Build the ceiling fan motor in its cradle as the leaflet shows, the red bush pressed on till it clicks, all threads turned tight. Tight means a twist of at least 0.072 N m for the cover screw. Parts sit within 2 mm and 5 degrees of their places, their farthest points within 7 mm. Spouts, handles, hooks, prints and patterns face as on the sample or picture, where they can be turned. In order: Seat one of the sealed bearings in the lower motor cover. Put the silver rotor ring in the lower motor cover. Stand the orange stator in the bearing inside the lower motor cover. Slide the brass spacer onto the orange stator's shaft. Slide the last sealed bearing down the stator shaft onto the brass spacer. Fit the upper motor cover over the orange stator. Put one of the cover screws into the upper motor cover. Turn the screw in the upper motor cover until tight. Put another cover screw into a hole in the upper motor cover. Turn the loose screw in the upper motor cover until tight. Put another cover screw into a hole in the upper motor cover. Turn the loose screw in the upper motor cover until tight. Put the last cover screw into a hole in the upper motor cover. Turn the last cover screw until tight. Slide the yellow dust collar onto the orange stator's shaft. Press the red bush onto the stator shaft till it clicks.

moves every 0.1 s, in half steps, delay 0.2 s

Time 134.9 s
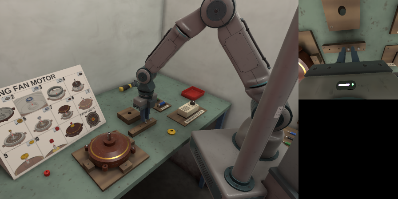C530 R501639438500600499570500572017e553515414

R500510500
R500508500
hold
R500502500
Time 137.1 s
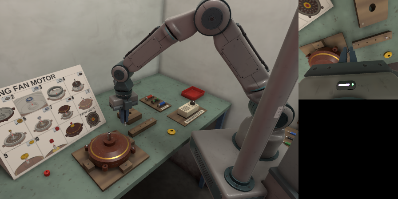C530 R474628418500600500587500549008e544520400

R474510481
R491508495499502501500
hold
hold
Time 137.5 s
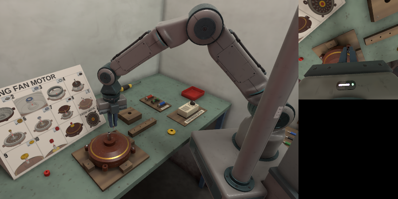C530 R467629412500600500590500545008e539524397

R501500501
R501502501
R501504501
R504508501
R504510501
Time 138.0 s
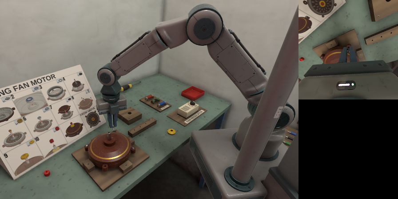C530 R467630412500600500590500544008e539524397

R504510501
R501508501
R500510500
R500510500
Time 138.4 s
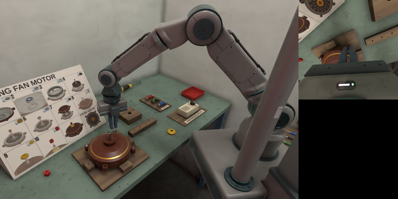C530 R468632413500600500590500544008e539524397

R500510500
R501510501
R501510501
R501510499
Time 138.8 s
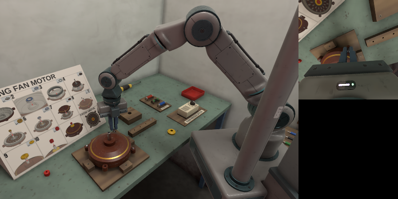C530 R468634413500600500590500544008e538525397

R500512500
hold
R500500500
hold
